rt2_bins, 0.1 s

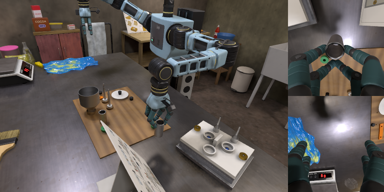R 525 -169 334, 0 0 -100, 0 100 0, 112, tips 19 -66 131, 19 66 131, -19 66 131, -19 -66 131. L 342 561 131, -1 1 -100, 99 15 -1, 27, tips 19 20 130, 19 -24 131, -19 -6 131, -19 3 131. Base. Camera 587 1038 578, -31 -79 -53, -94 34 4

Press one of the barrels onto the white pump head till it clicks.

0 128 128 128 128 128 128 0 128 128 128 128 128 128 128 128 128 128 128 128 113 134 131 128 131 144 226 128 128 128 128 128 128 128 128 128 128 128 128 128 128 128
